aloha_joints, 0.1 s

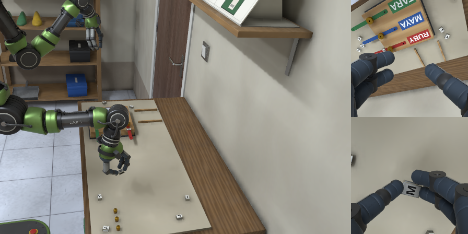R joints 8 14 82 -13 -112 -42, 558 -276 129, 28 19 -94, 81 48 34, 13, tips 0 -16 145, 12 11 145, -12 18 146. L joints 17 16 124 -12 -105 -140, 533 345 389, 17 -23 -96, 53 84 -11, 35, tips 0 27 145, 12 -25 147, -12 -26 146. Torso joints 839. Base. Camera 421 -1261 957, 28 82 -51, 96 -27 10
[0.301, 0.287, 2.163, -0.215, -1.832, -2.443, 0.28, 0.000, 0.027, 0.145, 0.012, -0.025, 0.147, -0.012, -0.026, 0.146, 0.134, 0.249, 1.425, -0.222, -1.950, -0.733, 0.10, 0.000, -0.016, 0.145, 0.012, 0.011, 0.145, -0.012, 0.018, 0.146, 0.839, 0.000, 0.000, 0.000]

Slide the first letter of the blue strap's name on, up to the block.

[0.302, 0.287, 2.163, -0.214, -1.832, -2.443, 0.28, 0.000, 0.026, 0.145, 0.012, -0.026, 0.147, -0.012, -0.026, 0.147, -0.018, 0.391, 1.182, -0.437, -1.934, -1.119, 0.00, 0.000, -0.010, 0.143, 0.012, 0.011, 0.145, -0.012, 0.009, 0.143, 0.839, 0.000, 0.000, 0.000]
